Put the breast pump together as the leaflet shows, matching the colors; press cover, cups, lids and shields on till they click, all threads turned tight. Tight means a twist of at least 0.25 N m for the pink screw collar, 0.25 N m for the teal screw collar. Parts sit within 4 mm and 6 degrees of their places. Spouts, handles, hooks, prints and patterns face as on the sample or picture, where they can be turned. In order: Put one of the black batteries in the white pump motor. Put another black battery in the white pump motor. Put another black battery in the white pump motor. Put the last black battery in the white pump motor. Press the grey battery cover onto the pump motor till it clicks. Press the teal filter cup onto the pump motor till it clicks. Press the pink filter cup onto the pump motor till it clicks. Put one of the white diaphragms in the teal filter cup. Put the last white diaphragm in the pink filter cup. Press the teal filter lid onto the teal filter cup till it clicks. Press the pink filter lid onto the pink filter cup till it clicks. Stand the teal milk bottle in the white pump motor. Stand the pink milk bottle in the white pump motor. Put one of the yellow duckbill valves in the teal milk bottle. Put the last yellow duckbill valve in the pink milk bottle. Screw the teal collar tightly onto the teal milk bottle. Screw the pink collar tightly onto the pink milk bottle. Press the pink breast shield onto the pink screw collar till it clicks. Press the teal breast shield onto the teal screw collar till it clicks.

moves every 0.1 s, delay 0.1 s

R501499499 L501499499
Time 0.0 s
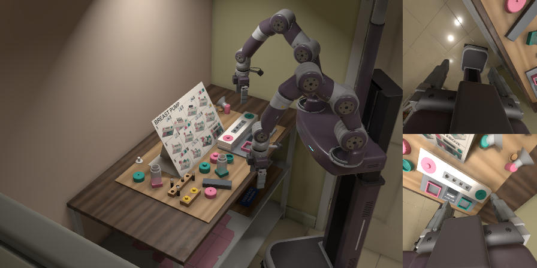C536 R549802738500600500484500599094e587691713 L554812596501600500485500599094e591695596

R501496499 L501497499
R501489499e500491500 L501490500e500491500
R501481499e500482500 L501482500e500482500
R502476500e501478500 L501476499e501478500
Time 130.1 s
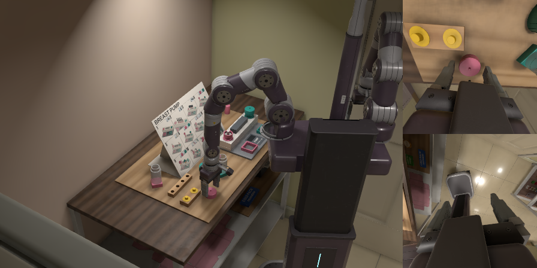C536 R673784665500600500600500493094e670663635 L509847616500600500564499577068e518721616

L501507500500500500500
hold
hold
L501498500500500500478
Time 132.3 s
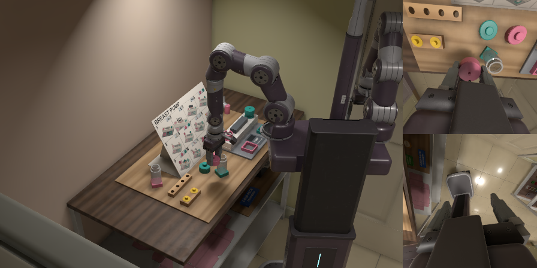C536 R673784665500600500600500493094e670663635 L514820643500600499564501577050e521693643

L509496551
L507498538
L505498524
L503497517
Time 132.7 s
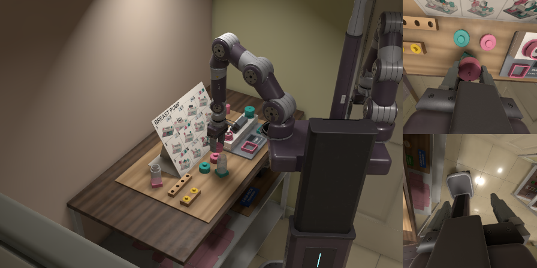C536 R673784666500600500600500493094e670663635 L518820661500600499564501577050e524692657

L503498515501500500500
L503499515
L505499515
L506499518
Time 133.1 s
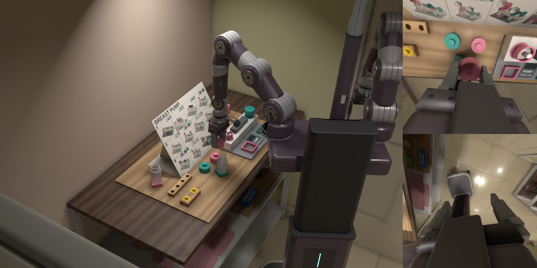C536 R673784665500600500600500493094e670663635 L519819668500600500563500577050e526692661

L509499531
Re500500500 L512498544e523504524
L515498551
L517498549
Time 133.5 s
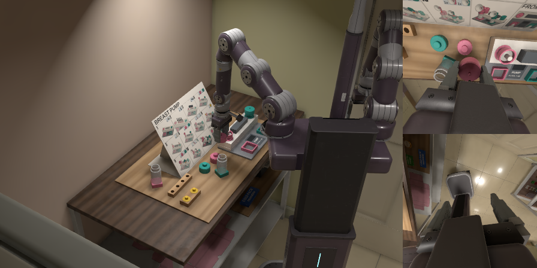C536 R673785665500600500600500493094e670664635 L524820682501600500564500577050e535695671

L518498542
L516502532
L510505521
L506507511
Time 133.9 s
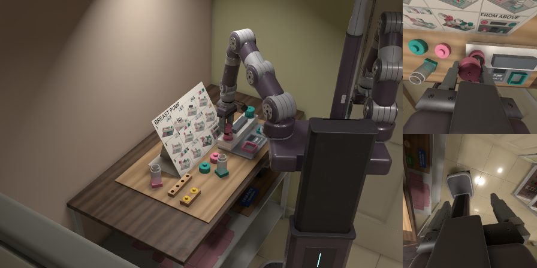C536 R673784665500600500600500493094e670663635 L531820699500600499564501577050e542698677

L503504504
hold
hold
hold
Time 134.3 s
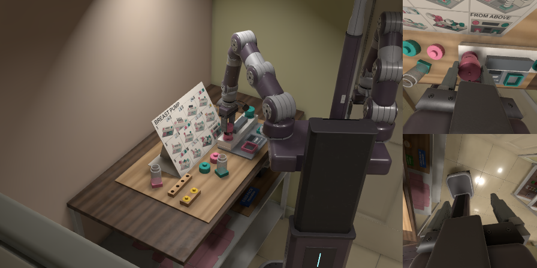C536 R673784665500600500600500493094e670663635 L532822701500600500564500577051e543699678

hold
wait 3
L501501498
L502504497
L503506497
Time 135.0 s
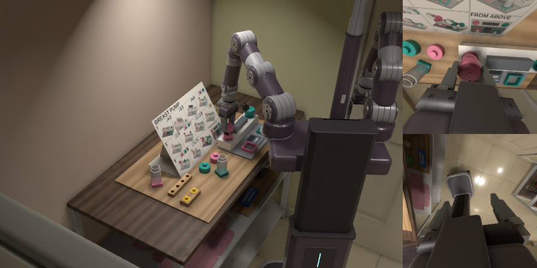C536 R673784665500600500600500493094e670663635 L532823701500600500564500577052e542700679

L502507499
L501507499
L500507499
L500506499
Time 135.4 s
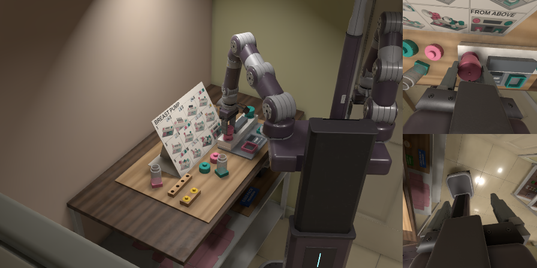C536 R673784665500600500600500493094e670663635 L532827701500600500564500577052e542703680

L500506499500500500490
L501507499
L501508499
L500508499
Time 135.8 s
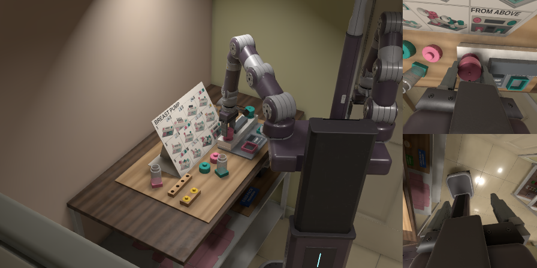C536 R673784665500600500600500493094e670663635 L532829701500600500564500577052e542705681

L500511498
L500512498
hold
hold
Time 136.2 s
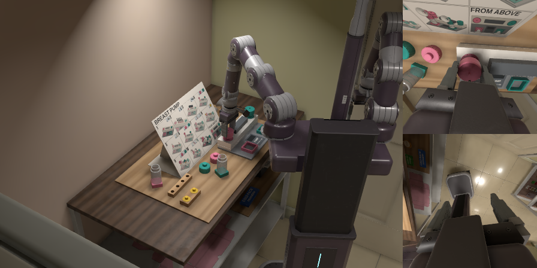C536 R673784665500600500600500493094e670663635 L532830701500600500564500577052e541706681

hold
L500507498
L500504498
L500502498
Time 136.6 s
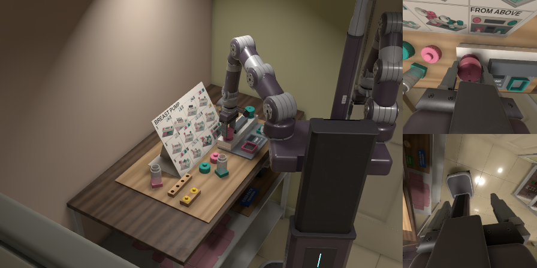C536 R673784665500600500600500493094e670663635 L532830701500600500564500577052e541706681

L500500498499500500510
hold
hold
hold
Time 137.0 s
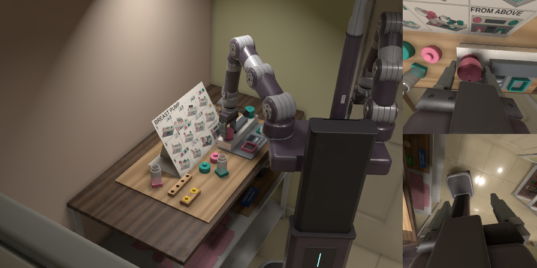C536 R673784665500600500600500493094e670663635 L532830701500600499564501577062e542706681

L501497499
L501491499
L501484499
L501478498
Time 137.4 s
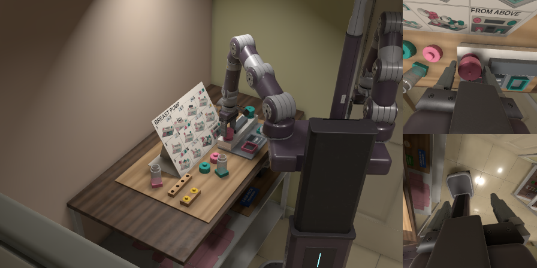C536 R673784665500600500600500493094e670663635 L532827701500600499564501577062e542703680

L500474495501500499500
L497479481501503499500
L493487465500507500500
L491493456499509500500
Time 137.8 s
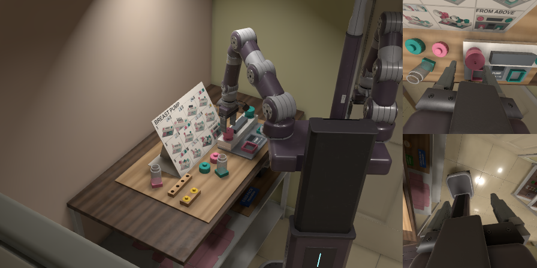C536 R673784665500600500600500493094e670663635 L531818693500600500568500574062e540694674

L491497452500509500500
L491499450500510500500
L491499451499510501500
Re500500501 L492500454499509500500e481498476
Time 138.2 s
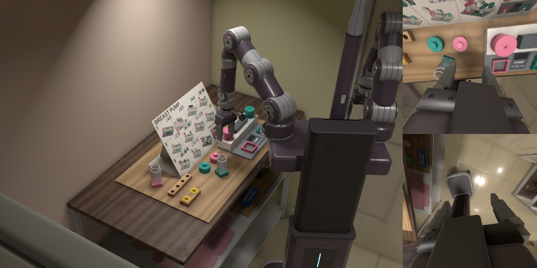C536 R673784665500600500600500493094e670663635 L526817673500600500578500563062e532690665

Re500500501 L494501456500508500500e482500474
Re500500501 L494501460500507500500e483500474
L494501465500507500500
L496503473499506500500
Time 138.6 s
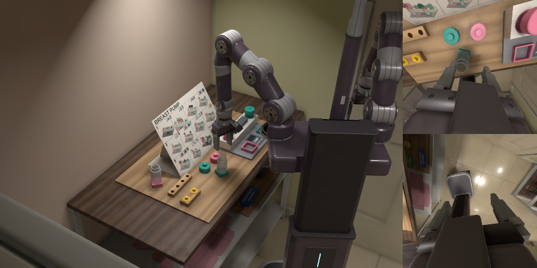C536 R673784665500600500600500493094e670663635 L523818656501600501584499554062e524690654

L498506483
L499506492499501501500
hold
L501500499500500500500
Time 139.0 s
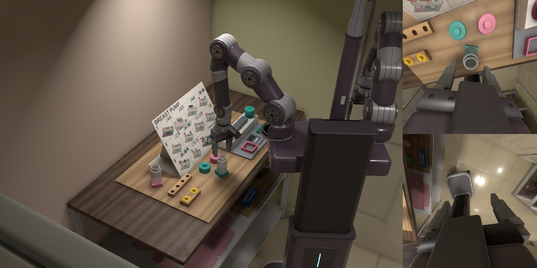C536 R673784665500600500600500493094e670663635 L522820651500600500586500551062e521692652

hold
hold
hold
L501505500
L502511501500499500500
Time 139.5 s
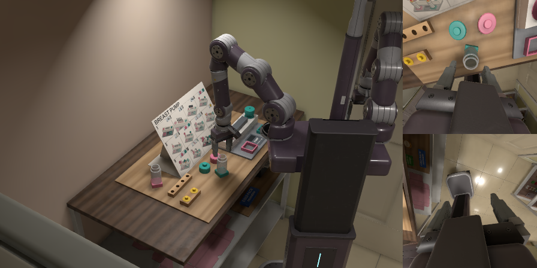C536 R673784665500600500600500493094e670663635 L522820651500600500586500551062e520694652

L502515501500498501500
L502517500
L501517499
L500516500
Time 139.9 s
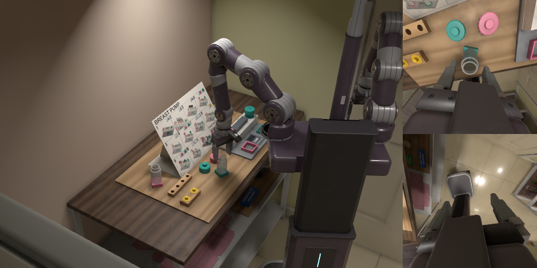C536 R673784665500600500600500493094e670663635 L523827651500600500585500553062e517701656

L501516500501500500500
L502516499
L501513499
L500510499
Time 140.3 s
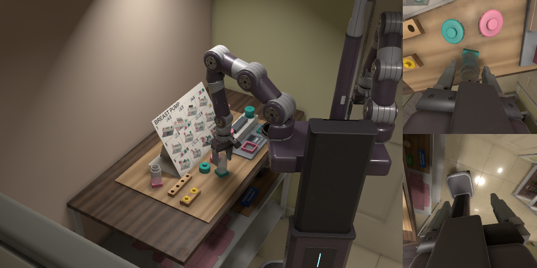C536 R673784665500600500600500493094e670663635 L523835651500600500585500553062e514709657

L500505499
hold
hold
L501499499500500500481
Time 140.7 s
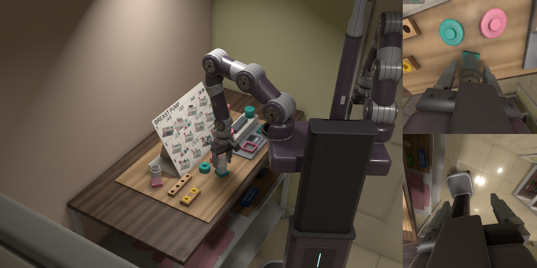C536 R673784665500600500600500493094e670663635 L523837651500600500585500553062e514711658

hold
hold
hold
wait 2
L501492500
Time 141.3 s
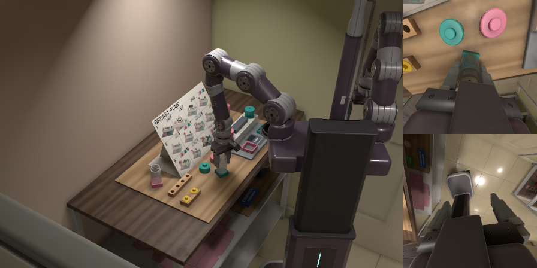C536 R673784665500600500600500493094e670663635 L523837651500600500585500553047e514711658

L503484502500501500500
L512483511500505500500
L522485522500510500500
L529487532500514500500
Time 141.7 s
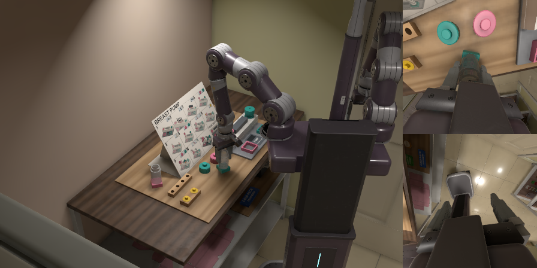C536 R673784665500600500600500493094e670663635 L529830658500600500590500543047e522704662

L531487538500516500500
L532488540500517499500
L532489540501517499500
L531491540501517499500
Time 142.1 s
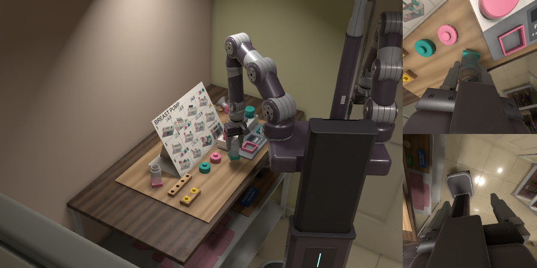C536 R673784665500600500600500493094e670663635 L541826674499600499597501523047e541698674

L531493540501518499500
L531496541501518500500
L530498542500517500500
L531499541500517500500
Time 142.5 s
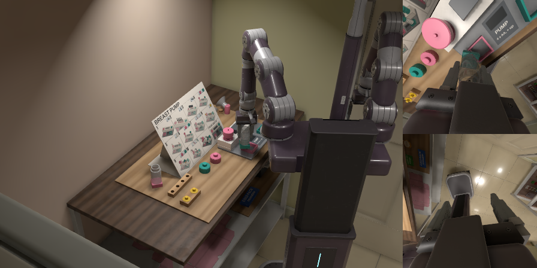C536 R673784665500600500600500493094e670663635 L554824692500600499600500496047e557698680

L532499541501518500500
L531499542501518500500
L531499541501517499500
L531499541500517499500
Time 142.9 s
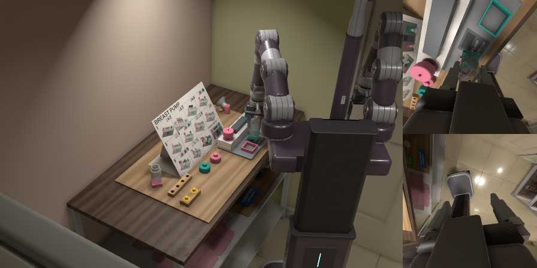C536 R673784665500600500600500493094e670663635 L568824710499600500596500470047e569701684

L530499541500517499500
L526500536501515500500
L521501530501513500500
L514504520501509499500
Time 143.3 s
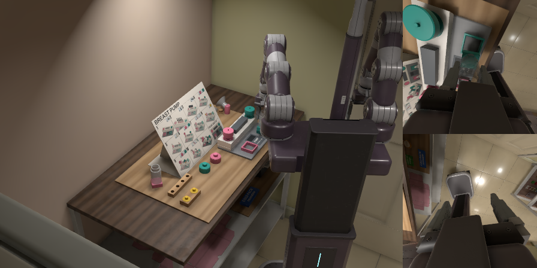C536 R673784665500600500600500493094e670663635 L580825726499600499586500449047e577708688

L508506511501505499500
L503504504
L500501500
hold
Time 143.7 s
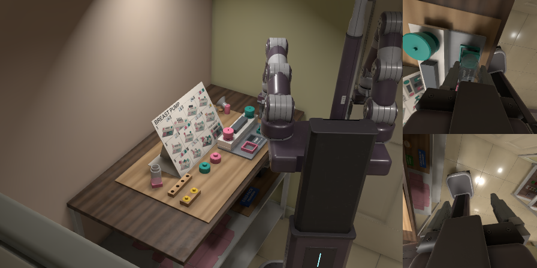C536 R673784665500600500600500493094e670663635 L582827729500600500584500446047e579711689

hold
hold
L499501500
L498503500500499500500
L498504500
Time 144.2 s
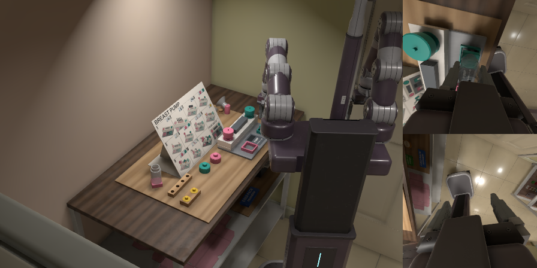C536 R673784665500600500600500493094e670663635 L581827729500600500584500446047e578712689

L499504500501499500500
L499504500
L499504499
L500504499
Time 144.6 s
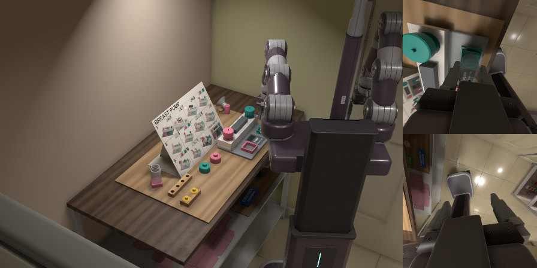C536 R673784665500600500600500493094e670663635 L581830729500600500585500447047e578714690

L500504499
L500504499
L500504499
L500504499
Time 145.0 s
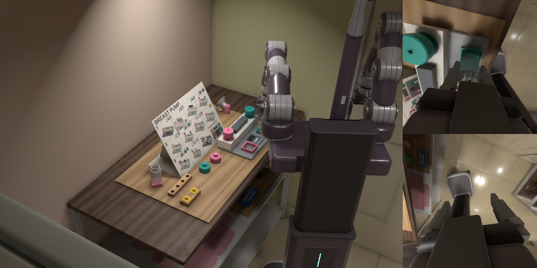C536 R673784665500600500600500493094e670663635 L581832729500600500585500447047e578716691

L500504499
L500504499
L500503499
hold
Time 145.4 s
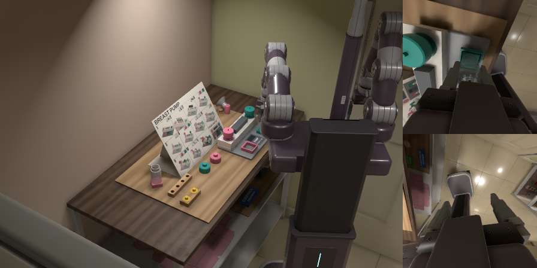C536 R673784665500600500600500493094e670663635 L581834729500600500585500447047e578718691

hold
L499501498500500500510
hold
hold
L500499500
